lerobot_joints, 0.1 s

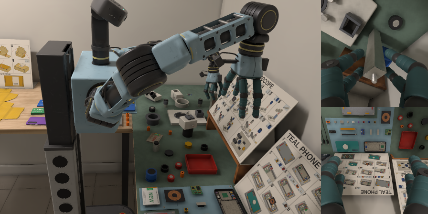R joints 160 44 -140 73 -50 110 106, 442 -358 1227, 0 0 -100, 0 100 0, 112, tips 19 -66 131, 19 66 131, -19 66 131, -19 -66 131. L joints 95 38 -96 54 -78 80 51, 634 289 940, 13 -17 -98, 81 58 0, 34, tips 19 25 131, 19 -25 131, -19 -25 131, -19 24 131. Torso joints 649. Base. Camera 116 -973 1530, 16 88 -46, 99 -14 7
{"right_j1.pos": 159.6, "right_j2.pos": 43.6, "right_j3.pos": -139.7, "right_j4.pos": 73.4, "right_j5.pos": -49.8, "right_j6.pos": 109.9, "right_j7.pos": 105.5, "right_grip.pos": 100, "right_thumb_x.pos": 18.6, "right_thumb_y.pos": -65.8, "right_thumb_z.pos": 131.2, "right_index_x.pos": 18.6, "right_index_y.pos": 65.7, "right_index_z.pos": 131.2, "right_middle_x.pos": -18.6, "right_middle_y.pos": 65.7, "right_middle_z.pos": 131.2, "right_ring_x.pos": -18.6, "right_ring_y.pos": -65.7, "right_ring_z.pos": 131.2, "left_j1.pos": 94.8, "left_j2.pos": 37.9, "left_j3.pos": -95.5, "left_j4.pos": 54.0, "left_j5.pos": -78.1, "left_j6.pos": 80.4, "left_j7.pos": 50.8, "left_grip.pos": 30, "left_thumb_x.pos": 18.9, "left_thumb_y.pos": 25.0, "left_thumb_z.pos": 131.4, "left_index_x.pos": 18.6, "left_index_y.pos": -24.8, "left_index_z.pos": 131.5, "left_middle_x.pos": -18.6, "left_middle_y.pos": -24.7, "left_middle_z.pos": 131.4, "left_ring_x.pos": -18.6, "left_ring_y.pos": 24.4, "left_ring_z.pos": 131.3, "t1.pos": 649.5, "forward.pos": 0.0, "left.pos": 0.0, "turn_left.pos": 0.0}

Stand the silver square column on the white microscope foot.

{"right_j1.pos": 159.6, "right_j2.pos": 43.6, "right_j3.pos": -139.7, "right_j4.pos": 73.4, "right_j5.pos": -49.8, "right_j6.pos": 109.9, "right_j7.pos": 105.5, "right_grip.pos": 100, "right_thumb_x.pos": 18.6, "right_thumb_y.pos": -65.8, "right_thumb_z.pos": 131.2, "right_index_x.pos": 18.6, "right_index_y.pos": 65.7, "right_index_z.pos": 131.2, "right_middle_x.pos": -18.6, "right_middle_y.pos": 65.7, "right_middle_z.pos": 131.2, "right_ring_x.pos": -18.6, "right_ring_y.pos": -65.7, "right_ring_z.pos": 131.2, "left_j1.pos": 94.8, "left_j2.pos": 37.9, "left_j3.pos": -95.5, "left_j4.pos": 54.0, "left_j5.pos": -78.1, "left_j6.pos": 80.3, "left_j7.pos": 50.8, "left_grip.pos": 29, "left_thumb_x.pos": 18.9, "left_thumb_y.pos": 22.0, "left_thumb_z.pos": 131.4, "left_index_x.pos": 18.6, "left_index_y.pos": -21.8, "left_index_z.pos": 131.5, "left_middle_x.pos": -18.6, "left_middle_y.pos": -21.7, "left_middle_z.pos": 131.3, "left_ring_x.pos": -18.6, "left_ring_y.pos": 22.0, "left_ring_z.pos": 131.3, "t1.pos": 649.5, "forward.pos": 0.1, "left.pos": 0.0, "turn_left.pos": 0.0}
